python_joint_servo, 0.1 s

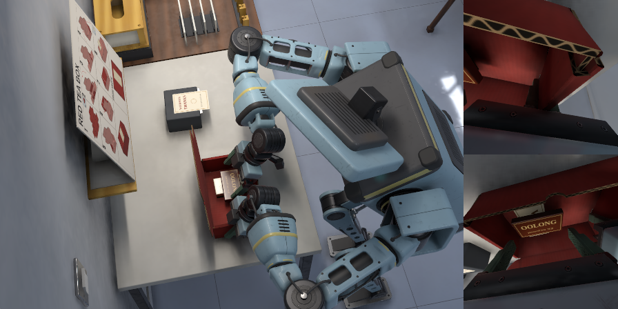R joints 135 26 -97 124 -115 87 -81, 491 -61 882, 53 0 -85, -1 100 0, 106. L joints 122 29 -94 117 57 -86 91, 529 83 826, 50 0 -87, 0 100 0, 9. Torso joints 304. Base. Camera 566 789 2468, -5 -51 -86, -98 17 -5
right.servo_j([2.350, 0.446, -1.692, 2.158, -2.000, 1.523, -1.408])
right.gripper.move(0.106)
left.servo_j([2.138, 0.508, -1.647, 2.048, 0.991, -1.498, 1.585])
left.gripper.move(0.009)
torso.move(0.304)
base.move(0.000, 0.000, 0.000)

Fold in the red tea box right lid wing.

right.servo_j([2.396, 0.505, -1.608, 2.177, -1.886, 1.539, -1.417])
right.gripper.move(0.099)
left.servo_j([2.138, 0.506, -1.649, 2.049, 0.985, -1.500, 1.589])
left.gripper.move(0.006)
